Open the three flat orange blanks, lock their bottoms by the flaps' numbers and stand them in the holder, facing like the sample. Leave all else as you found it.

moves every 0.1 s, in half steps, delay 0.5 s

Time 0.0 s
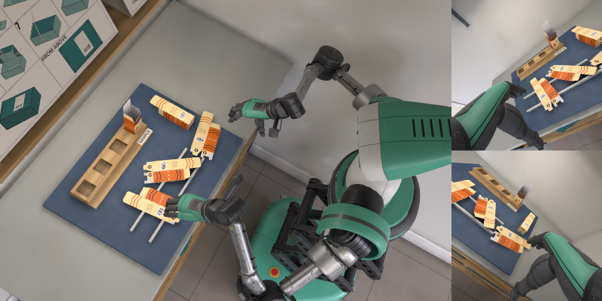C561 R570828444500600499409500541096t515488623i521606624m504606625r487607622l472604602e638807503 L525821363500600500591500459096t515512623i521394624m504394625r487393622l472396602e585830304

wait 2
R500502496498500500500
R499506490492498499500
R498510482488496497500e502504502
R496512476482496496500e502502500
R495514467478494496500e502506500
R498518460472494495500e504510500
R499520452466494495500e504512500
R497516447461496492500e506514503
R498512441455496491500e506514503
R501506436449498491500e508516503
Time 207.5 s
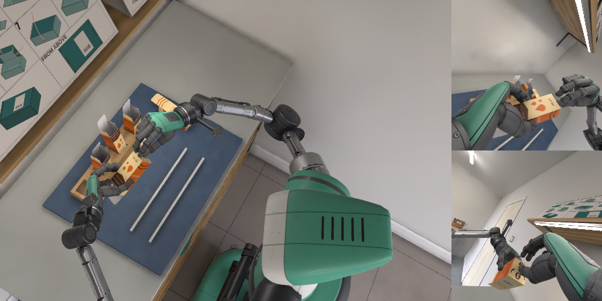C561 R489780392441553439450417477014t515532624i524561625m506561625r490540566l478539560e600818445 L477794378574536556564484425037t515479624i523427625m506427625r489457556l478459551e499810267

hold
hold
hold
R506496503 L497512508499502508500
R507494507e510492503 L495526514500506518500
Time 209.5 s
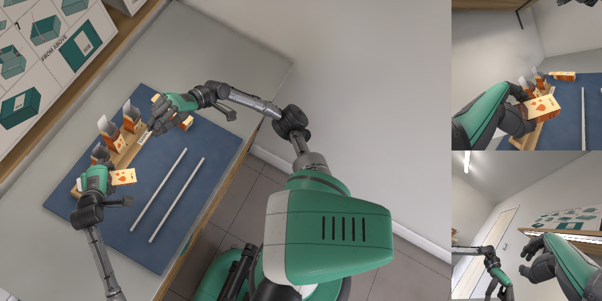C561 R497770402436545437456412482013t515532624i524561625m506561625r490540566l478539560e605818446 L465820385514593533519530407037t515479624i523427625m506427625r489457556l478459551e499810276

L477522510498520558500e499502492
L475520508496520558500e501510494
L477518510496520560500e502514496
R498500498 L479516510498522560500e503514494
R498502498 L479514510498520558500
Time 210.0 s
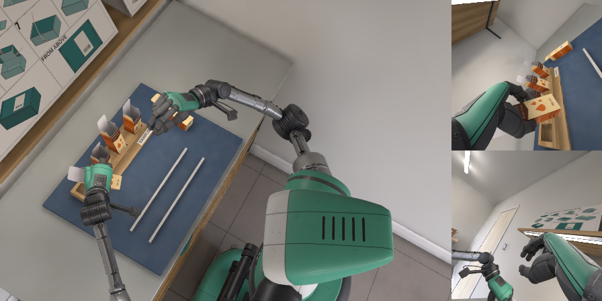C561 R497770403436545437456412482013t515532624i524561625m506561625r490540566l478539560e605818446 L458827388473591531488529405037t515479624i523427625m506427625r489457556l478459551e499811277

R496502496 L481514508497516548500
R496502496 L485516507498512536500
L489516505500506520500
R498500498 L494514503499502506500
L498508502
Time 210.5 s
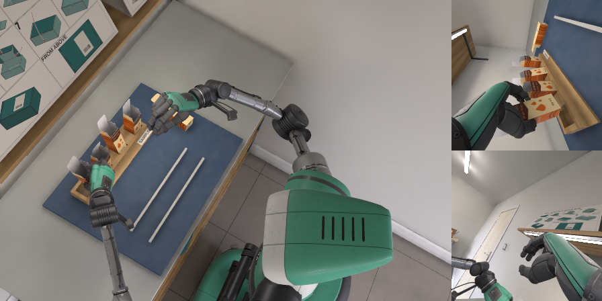C561 R497770403437545437456412482013t515532624i524561625m506561625r490540566l478539560e605818446 L450831391436567538459512410037t515479624i523427625m506427625r489457556l478459551e499814275

hold
hold
hold
hold
L503504494i500509499
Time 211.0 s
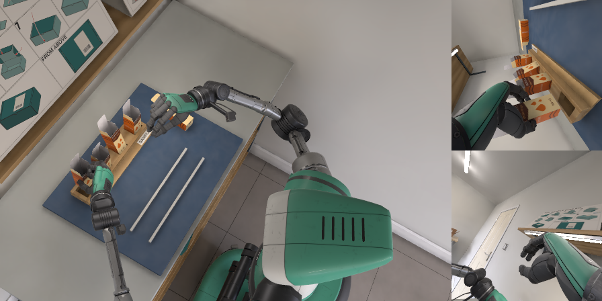C561 R496771402437545437456412482013t515532624i524561625m506561625r490540566l478539560e605819446 L446834392426552542451501413037t515479624i523427625m506427625r489457556l478459551e500816275

L503508488502500502500
L504512484502498502500
R500500498 L503510486
L503512492t502483496i500508498
L500516496
L500520500t502484497m499508498
L500522500
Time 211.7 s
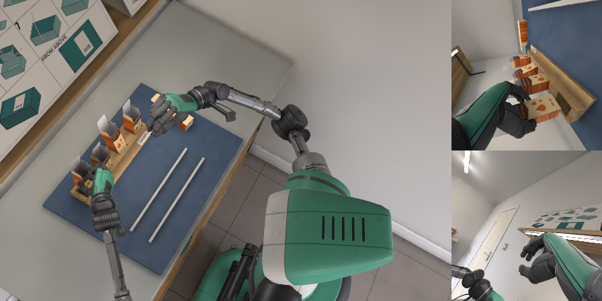C561 R496771402437545437456412482013t515532624i524561625m506561625r490540566l478539560e604819446 L447836390425551542452501413037t515478624i524427625m506427625r489457556l478459551e500818273

L500524500t502483496
L500524498
L500520500
L500512500
L500506500
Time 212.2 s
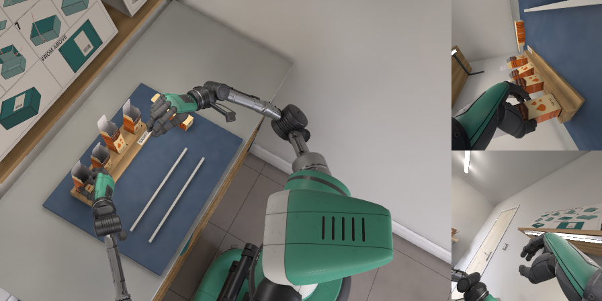C561 R496771402437545437456412482013t515532624i524561625m506561625r490540566l478539560e604819446 L447840390425551542452501412037t516479624i525427625m506427625r489457556l478459551e501820272

hold
L500502500
hold
hold
hold
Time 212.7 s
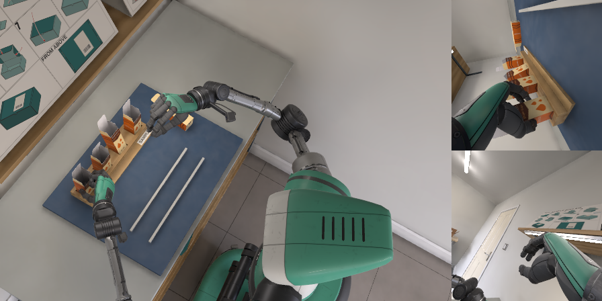C561 R496771402437545437456412482013t515532624i524561625m506561625r490540566l478539560e604819446 L447844389425551542452501412037t516479624i525427625m506427625r489457556l478459551e501821272

hold
Lt501489498i499505499m500505499
Lt500498500i500501500m500501500
Lt500501500i500499500m500499500
Lt500501500i500498500m500499500
Lt501502500i500498500m500498500
Lt501502500i500498500m500497500
Lt500508500i500493500m500493500r500501502l500501501
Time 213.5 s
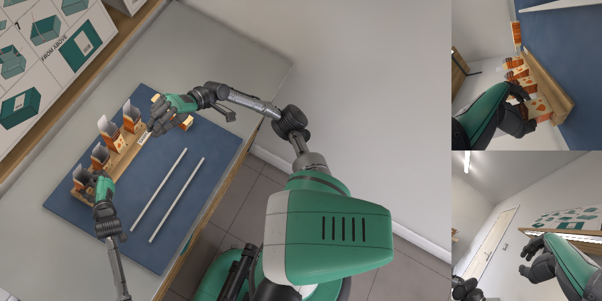C561 R496771402437545437456412482013t515532624i524561625m506561625r490540566l478539560e604819446 L447845389425551542452501412037t515479624i524427625m506427625r489457556l478459551e501821272

Li500494500r500501504l500501503
Lr501503505l501503504
Lr500501506l501501505
L506494497r500500504
L524482486i499500500r500499503l500500502
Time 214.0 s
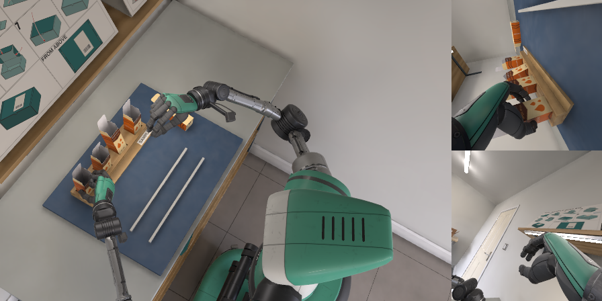C561 R496771402437545437456412482013t515532624i524561625m506561625r490540566l478539560e604819446 L447845389425552542452501412044t516482624i524423625m506423625r489457556l478459551e501821272

L544468478r500500502l500500502
L569452479498500498500r500500502
L581448498496500496500l501500502
L576454542493500491500r500500501e490482535
L566466583491500489500e488478581
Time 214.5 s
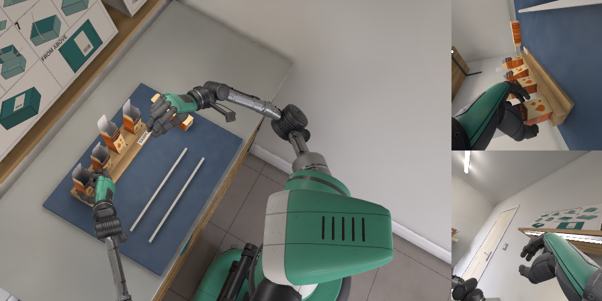C561 R496771402437545437456412482013t515532624i524561625m506561625r490540566l478539560e604819446 L448844389425552542452501412056t515489624i524418625m506418625r490459563l478461557e502821270

L552474604493500489500
L543482609495500491500
L535488610493500491500
L525496605493500491500
L511506590495502491500
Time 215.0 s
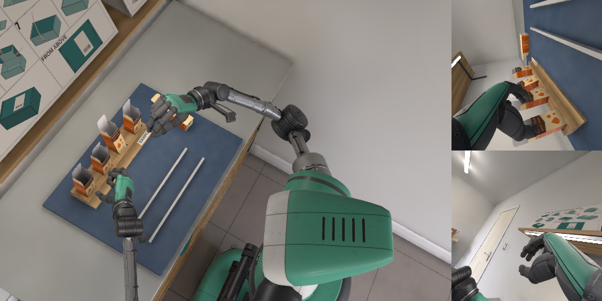C561 R496771401437545437456412482013t515532624i524561625m506561625r490540566l478539560e604819446 L464834389427555541452501412056t515489624i523418625m506418625r490459566l479461559e501819268

L499512566497502494500
L492510537
L492506515
hold
hold
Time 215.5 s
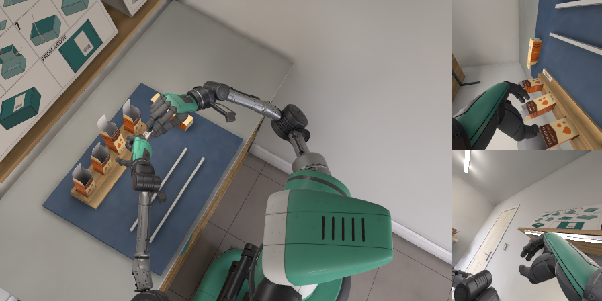C561 R496771402437545437456412482013t515532624i524561625m506561625r490540566l478539560e604819446 L474830416432564536452499412056t515489624i523418625m506418625r490459566l479461560e503814297

hold
hold
L500500500
hold
hold
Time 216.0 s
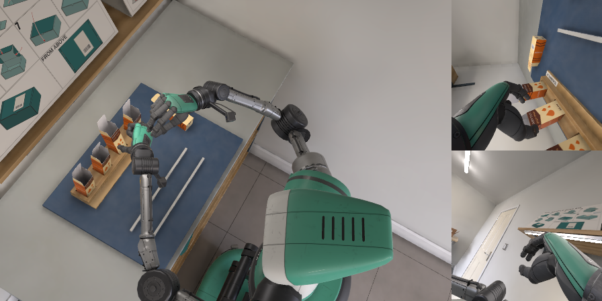C561 R496771402437545437456412482013t515532624i524561625m506561625r490540566l478539560e604819446 L474833426434566536451499413056t515489624i523418625m506418625r490459566l479461560e507812308

L485512505500500498500
L473526511
L466534515502498498500
L470532517
L473528513500500500500e512492523
L479522512e508484521
L483514508e507486515
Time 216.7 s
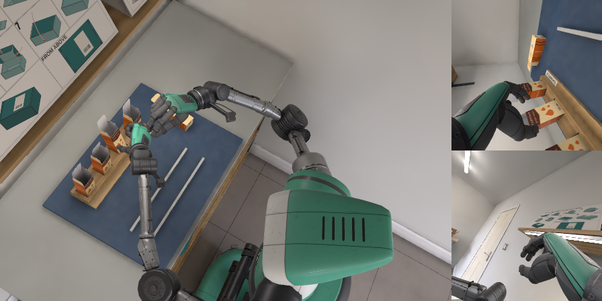C561 R496771402437545437456412482013t515532624i524561625m506561625r490540566l478539560e604819446 L472834427435567536451499413056t515489624i523418625m506418625r490459566l479461560e507812308

L489510505e505492511
L494504501
hold
hold
hold
